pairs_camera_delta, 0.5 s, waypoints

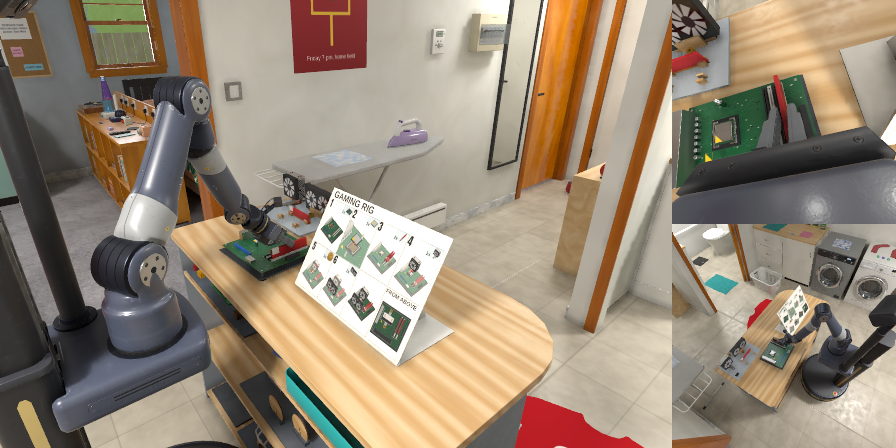R -149 56 1313, 55 44 71, 65 31 -69, 13. Base. Camera 666, -2 -91 -42

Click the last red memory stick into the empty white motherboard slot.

position x=-11 y=-37 z=-42 rotation rx=+0.0 ry=+4.7 rz=+2.2 | base forward=+0 left=+0 turn_left=+0.0
